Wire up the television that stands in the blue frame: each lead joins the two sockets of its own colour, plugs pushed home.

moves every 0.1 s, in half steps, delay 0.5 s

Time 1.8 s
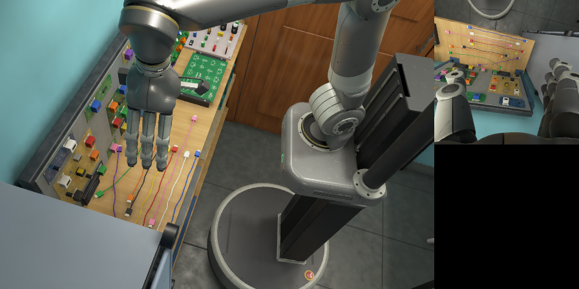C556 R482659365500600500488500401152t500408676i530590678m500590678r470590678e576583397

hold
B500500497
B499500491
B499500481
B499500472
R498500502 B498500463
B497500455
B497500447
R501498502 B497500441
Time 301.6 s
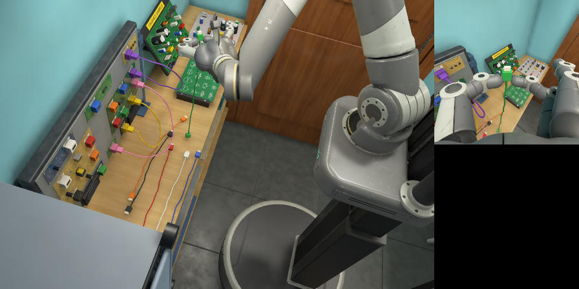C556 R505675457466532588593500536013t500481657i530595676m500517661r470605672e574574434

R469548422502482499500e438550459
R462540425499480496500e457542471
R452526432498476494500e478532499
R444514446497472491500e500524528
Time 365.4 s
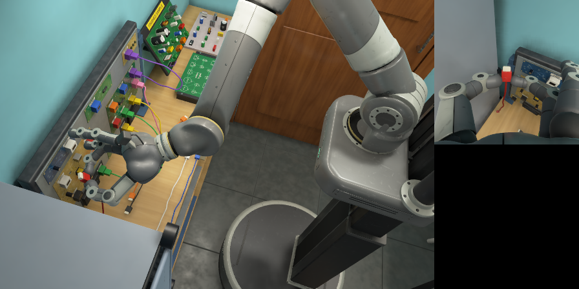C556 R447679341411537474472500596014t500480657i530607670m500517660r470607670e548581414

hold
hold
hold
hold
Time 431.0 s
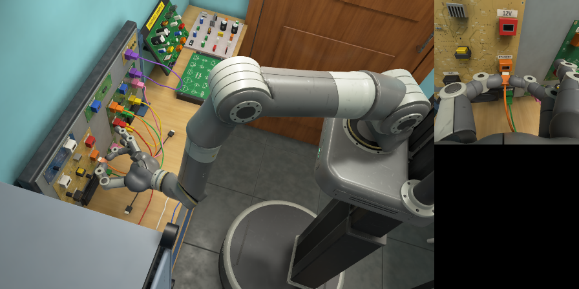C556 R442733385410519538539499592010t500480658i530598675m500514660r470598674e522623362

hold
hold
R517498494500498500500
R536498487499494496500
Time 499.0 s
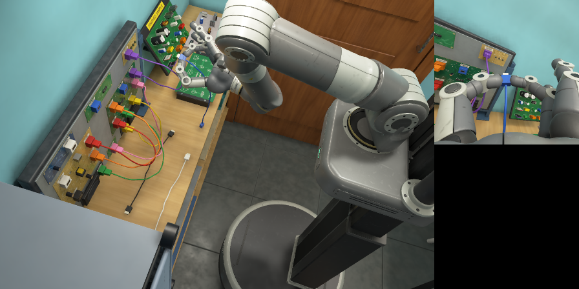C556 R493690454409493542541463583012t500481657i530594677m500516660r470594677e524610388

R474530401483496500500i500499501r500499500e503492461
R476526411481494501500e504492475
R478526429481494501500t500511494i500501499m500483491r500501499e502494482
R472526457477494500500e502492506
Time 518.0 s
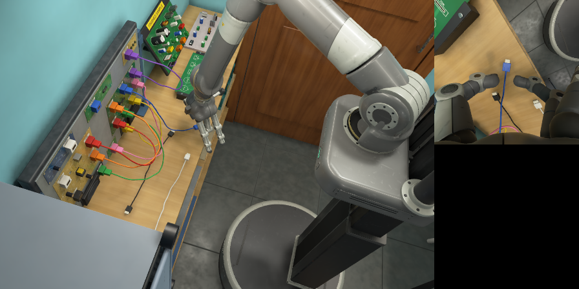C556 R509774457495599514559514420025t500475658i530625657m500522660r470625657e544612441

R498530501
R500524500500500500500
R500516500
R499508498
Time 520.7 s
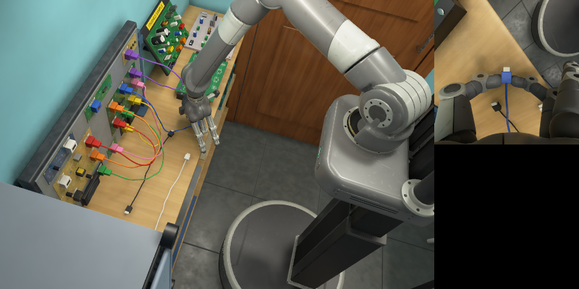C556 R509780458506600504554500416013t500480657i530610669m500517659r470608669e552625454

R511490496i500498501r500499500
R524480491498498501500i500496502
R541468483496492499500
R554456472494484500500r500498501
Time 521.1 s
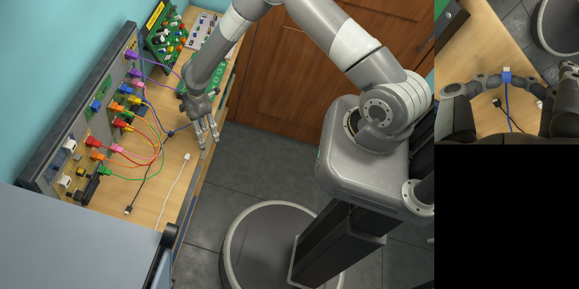C556 R509778458506600504554500416013t500480657i530604672m500517659r470600674e553622454

R555444459492478501500
R551432447487472500500i500498500
R540424441485466501500
R527418439488462502500i500498501
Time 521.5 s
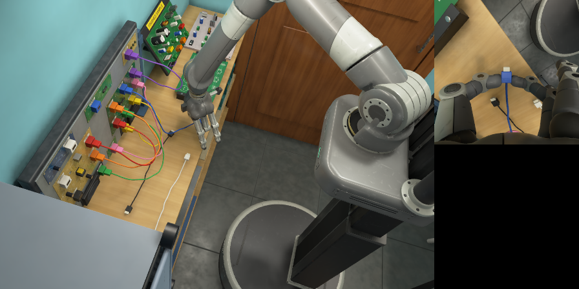C556 R511775457506600503554500416013t500480657i530600674m500517659r470597676e554619454

R512416434490460502500
R496416431494458502500
R480418433501456504500e516444469
R467420433508454504500e501446455
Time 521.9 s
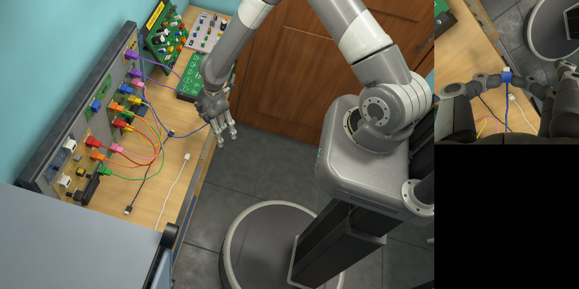C556 R523763448505600498567495426013t500480657i530597675m500517659r470595677e563606455

R453424434515452505500e483446442
R442428436519452506500
R434434441524452508500
R427440446529452509500
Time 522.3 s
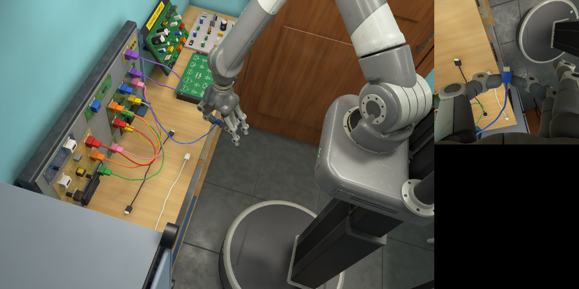C556 R526744434504600493587494451013t500480657i530596676m500517659r470595677e573591453

R419444449531454510500
R413448453534454511500e461484429
R410454456535454513500e462494437
R406458460535454515500e462502442
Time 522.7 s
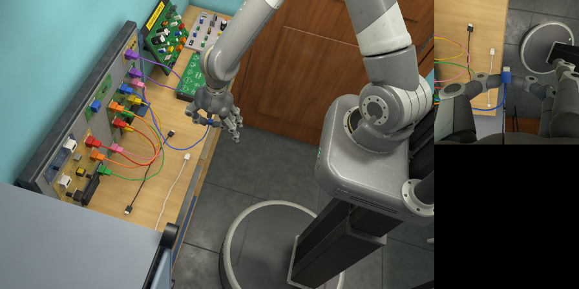C556 R516727419500600505599501485013t500480657i530595676m500517659r470595677e570579440

R402462464535454515500e460508449
R399466469535454515500e461514459
R399470473532454518500e464518471
R399476481530454519500e469522484
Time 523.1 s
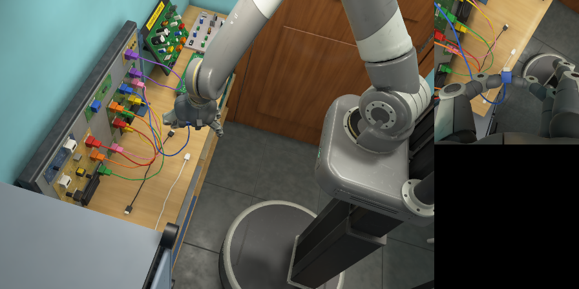C556 R501716410489596524598507518013t500480657i530595676m500517659r470595677e562572422

R407482489525458516500e473526497
R416488497518466515500e479526508
R436494504510478511500e483522513
R457498509505486507500
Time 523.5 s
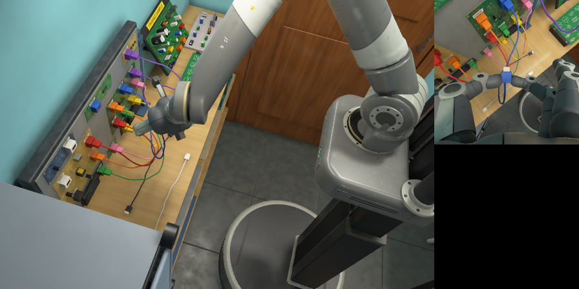C556 R476705400465583542581505558013t500480657i530595676m500517659r470595677e553574411

R477500508
hold
R501500502
hold
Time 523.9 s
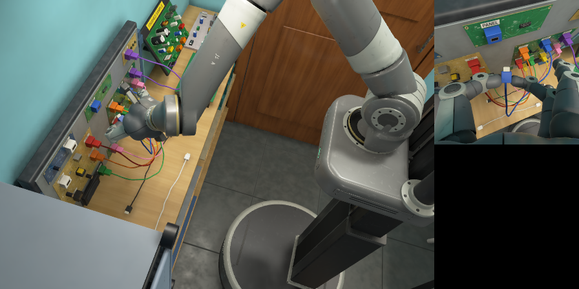C556 R454700397442570542559500581013t500480657i530595676m500517659r470595677e547579409

hold
hold
R502504499
R502508499
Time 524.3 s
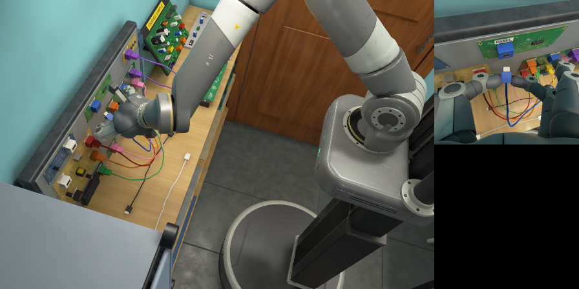C556 R448700398438567540554500584013t500480657i530595676m500517659r470595677e545582411

R492510503
R481506507
R477502506
R477498506
R485492505
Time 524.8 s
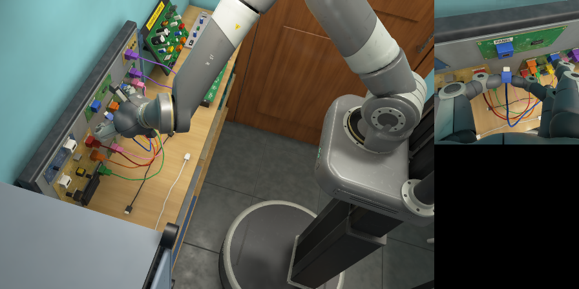C556 R448700398438567540554500584013t500480657i530595676m500517659r470595677e545582411

R494488502
R502488499501498502500
R506488498501496502500
R504488499500494500500
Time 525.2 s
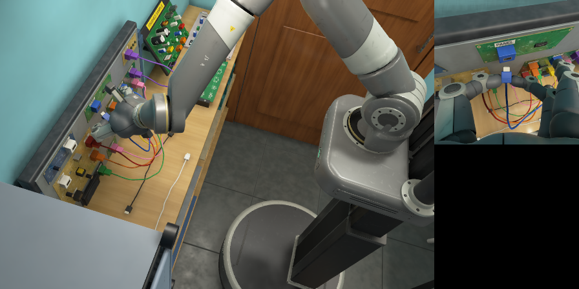C556 R445702399438567540554500584013t500480657i530595676m500517659r470595677e543584411

R500486500
R499486503500496500500
R501488502501496502500
R501494504507496512500t500504499i500499500m500492496
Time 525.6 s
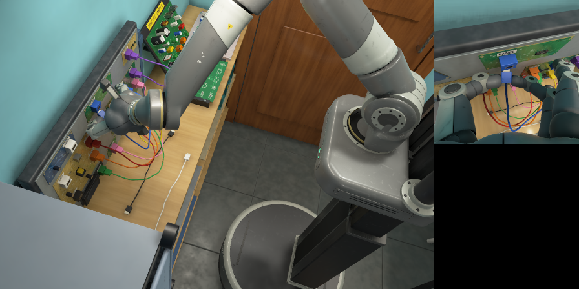C556 R443700400437567540554500584013t500480657i530595676m500517659r470595677e544583411

R501498504513496525500e486516503
R500500500517496530500
R498500501518496532500
R499498503516494532500
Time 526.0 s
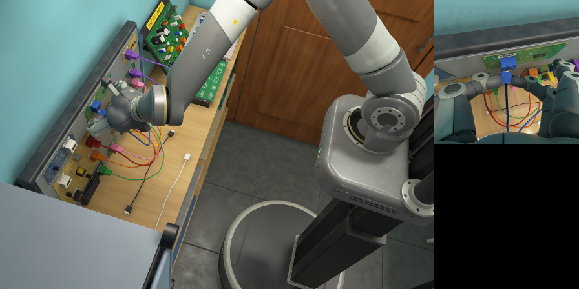C556 R443697399436567538551500586013t500480657i530595676m500517659r470595677e546581412

R500498500516494532500
R501500502516496532500
R503502501514496531500
R506502498509498520500
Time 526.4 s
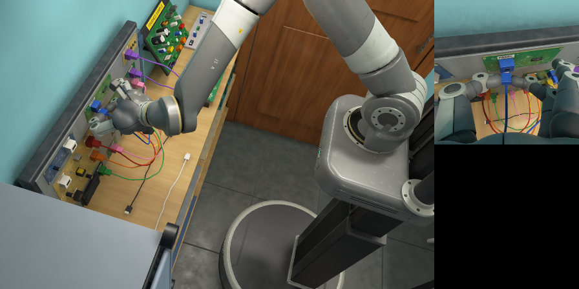C556 R443696400426553541548500588013t500480658i530594677m500516659r470595677e544584412

R511504496
R510502498
hold
hold
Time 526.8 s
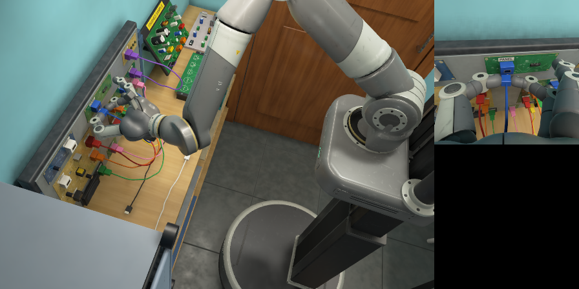C556 R443695401414528542544500590013t500480658i530594677m500516659r470595677e537592411

R500502500
R502500499t500507497i500503499m500490495r500503498
R508496499500496500500t500513493i500507497m500480489r500506497
R513492500500492500500t500520488i500505497m500470480r500505497
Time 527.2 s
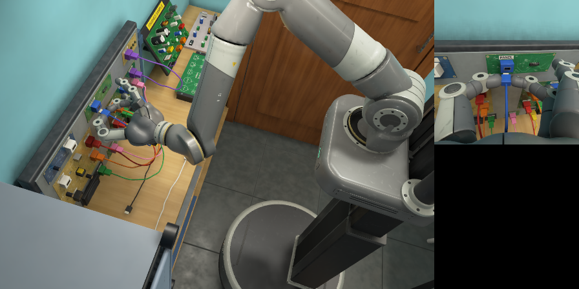C556 R444695400411519542543500590013t500480658i530594677m500516659r470595677e534597411

R512486504500486500500t500521487i500501499m500469478r500501499
R507482506500482500500i500497501m500469478r500498501
R504490505r500497502
R501496502500496500500i500497502r500497502
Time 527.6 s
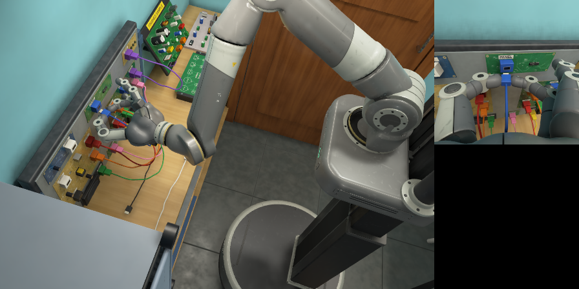C556 R444696400411519543543500590013t500480658i530595676m500516659r470595676e534597411

hold
hold
hold
hold
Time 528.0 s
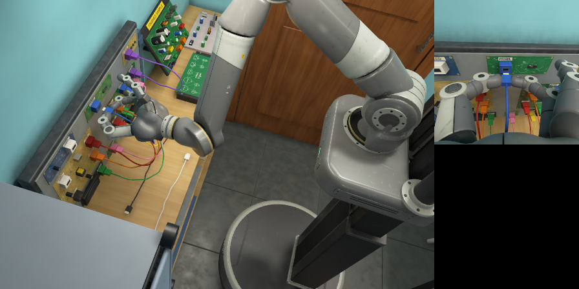C556 R446693400408519534534500594011t500481657i530598674m500516659r470598674e538593414

R496502499499498496500
R490502502497496492500
R491500503
R492498503
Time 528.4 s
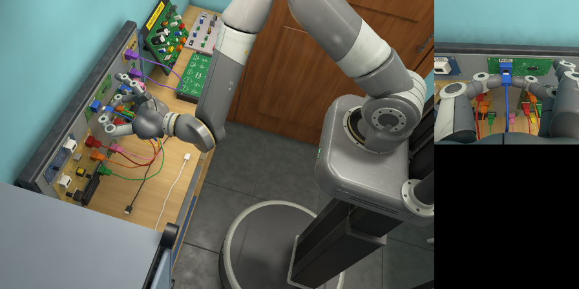C556 R446692400407519532533500595011t500481657i530596676m500516659r470596676e539592414

R491500503
R491500503
R491500503499500498500
R489500504
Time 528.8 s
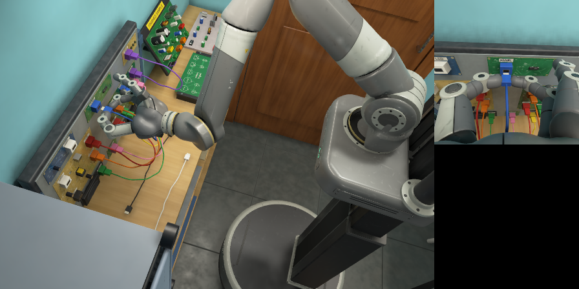C556 R445693400407522531531500595011t500481657i530595676m500516659r470595676e540591414

R487500505
R482500504
R481500505
R479500508
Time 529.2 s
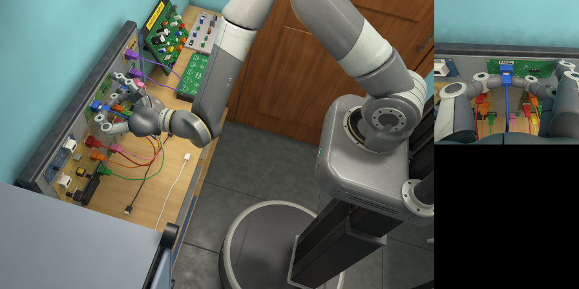C556 R444693401407522530531500595011t500481657i530595676m500516659r470595676e540590414

R477500508
R474500510
R469500509
R471502508
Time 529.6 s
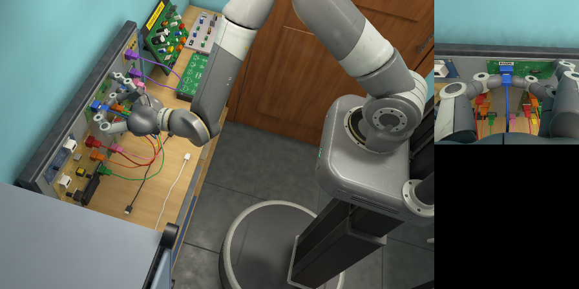C556 R443693401407523530531500595011t500481657i530595676m500516659r470595676e540590414

R470500511
R466500512
R464500513
R461500514
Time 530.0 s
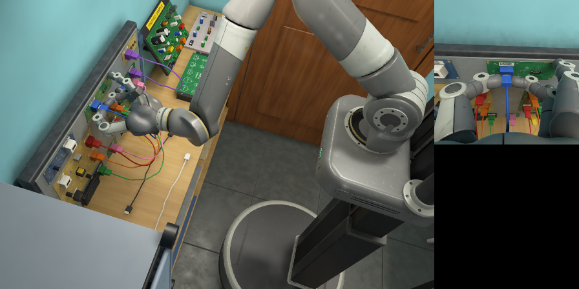C556 R442693401407523530531500595011t500482656i530595676m500516658r470595676e540590414

R461500514
R464500513
R482500509
R498500505
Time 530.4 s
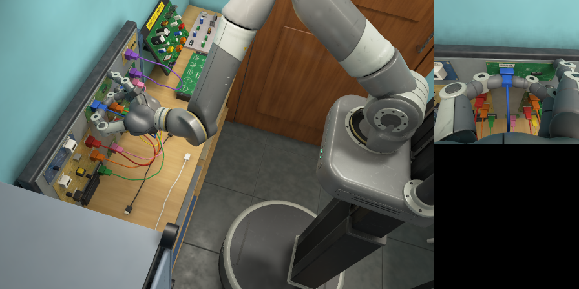C556 R441693401408523530531500595012t500482656i530596676m500517658r470595676e539591414

R501500504
hold
hold
R500500500
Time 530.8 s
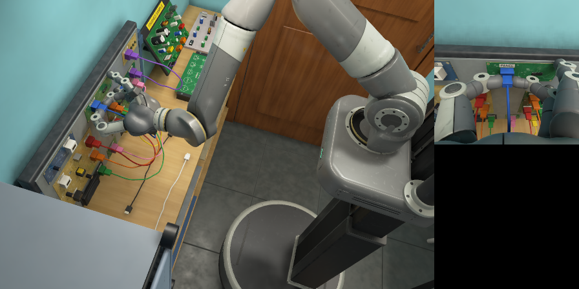C556 R441693401408523531531500595012t500482655i530597676m500518657r470595676e539591414

hold
hold
hold
Rt500517490i500499500m500472483r500499500
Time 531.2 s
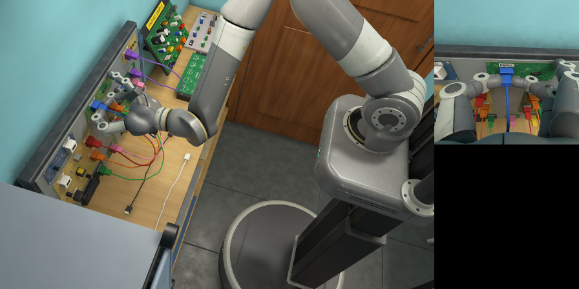C556 R442693402407523530531500595011t500482657i530596676m500516658r470595676e539590414

Rt500508496m500487494
Rt500499500i500501500m500499500r500501500
Rt500498500i500501500m500501500r500501500
Rt500497500m500502500
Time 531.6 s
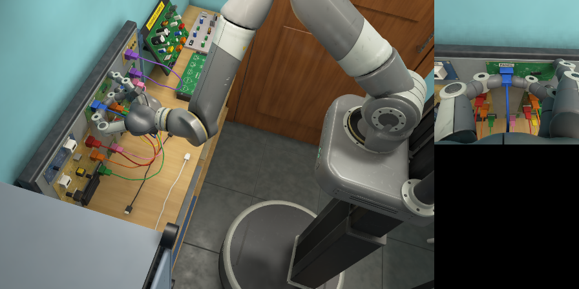C556 R442693401407523530531500595011t500482657i530596676m500516658r470595676e540590414

Rt500496500m500503500
Rt500493500i500511494m500506500r500512494
Ri500517490m500507501r500517490
Rt500496501i500517490m500504501r500516490
Rt500499501i500516489r500513491
Ri500513490r500514490
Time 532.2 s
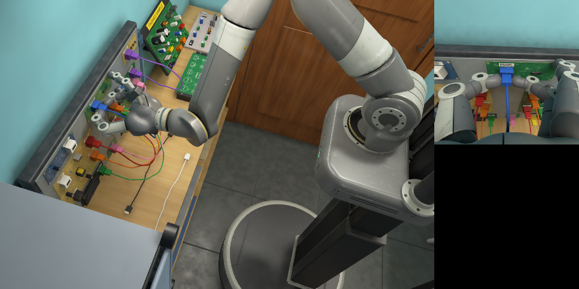C556 R442693401407523530531500595016t500479657i530596676m500519659r470596676e540590414

R512494498i500509492r500511491
R528484494i500506495
R545476490r500503497
R558474485r500503497
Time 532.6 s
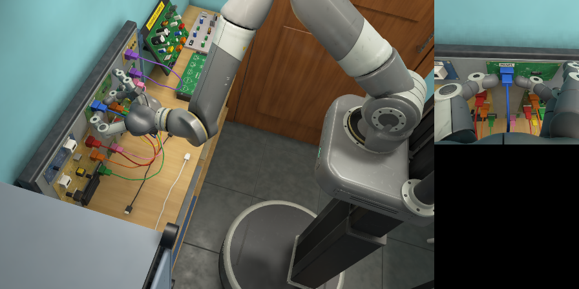C556 R442693401407523530531500595028t500473657i530613667m500525660r470611667e540590414

R563472481r500503497
R566470482r500503497
R566472482r500503497
R564474483r500503497
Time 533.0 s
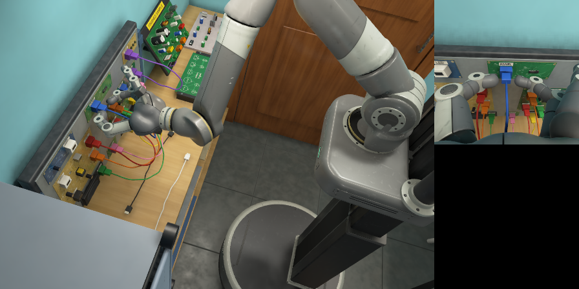C556 R446690400407523530531500595028t500473658i530624658m500525660r470620661e541588414

R555478486
R543482489r500506494
R523488494r500507494
R508496497
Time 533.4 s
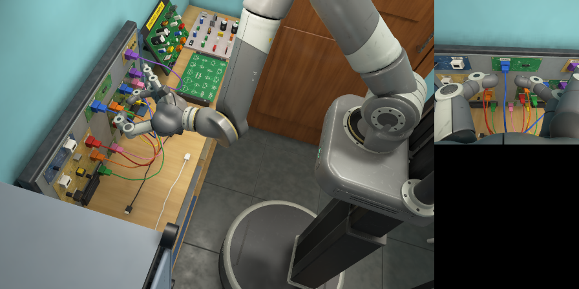C556 R460684396407523530531500595028t500473658i530625657m500525660r470619662e547580412

Rr500503497
Rr500503497
hold
Rr500502498
